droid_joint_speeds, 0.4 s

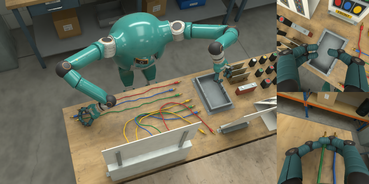R joints 136 89 -125 122 -114 108 38, 426 -500 927, -2 -83 -56, -96 -15 25, 0, tips 0 -10 129, 12 -2 126, -12 14 132. L joints 113 85 -49 110 -96 115 -20, 510 345 1093, 35 31 -89, 42 -89 -15, 22, tips 0 20 130, 12 -19 131, -12 -19 131. Torso joints 385. Base. Camera 1146 -378 2390, -47 16 -87, 31 95 0

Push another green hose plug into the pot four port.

[0.16, 0.10, 0.11, -0.01, -0.23, -0.14, -0.60, 1.00, 0.000, -0.011, 0.009, 0.000, 0.008, 0.006, 0.000, 0.009, 0.008, 0.00, 0.00, 0.00, 0.00, 0.00, 0.00, 0.00, 0.82, 0.000, 0.000, 0.000, 0.000, 0.000, 0.000, 0.000, 0.000, 0.000, 0.000, 0.000, 0.000, 0.000]
